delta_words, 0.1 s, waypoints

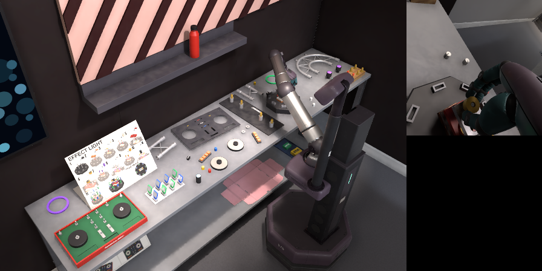R 548 1448 2107, 0 100 0, 95 0 -30, 18, tips 15 30 124, 23 62 124, 6 63 125, -10 43 56, -22 42 51. Base. Camera 1588, -1 67 75, 100 1 0

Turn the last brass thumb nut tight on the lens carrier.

R right 1 up 1 near 2 tipaway 0 open 2t500498500i500502500m500502500r500500500l501499501 B500500500
